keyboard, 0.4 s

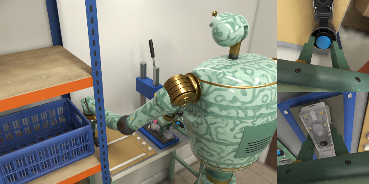R 144 895 1199, -15 97 21, -83 -1 -56, 35. L -283 884 1188, -10 98 15, -83 1 -56, 34. Base. Camera 930, 0 47 88, 100 0 0

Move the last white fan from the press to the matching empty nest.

R> d57 r14 w32 x6 L> d27 r22 s24 i2 q5 j1 z12
